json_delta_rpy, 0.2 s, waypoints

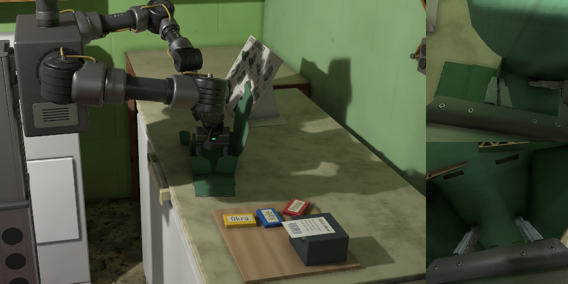R 548 15 17, 7 32 -95, -97 23 0, 77. L 597 115 64, 47 -12 -88, -24 -97 0, 3. Base. Camera 43 -1754 870, 25 88 -40, 96 -27 1

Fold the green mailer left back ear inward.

{"right": {"position": {"x": 0.6, "y": -1.8, "z": -15.6}, "rotation": {"roll": -0.7, "pitch": 0.3, "yaw": -0.6}, "grip": 0.71}, "left": {"position": {"x": -7.1, "y": 2.9, "z": -13.6}, "rotation": {"roll": 0.4, "pitch": 0.4, "yaw": 0.0}, "grip": 0.05}}
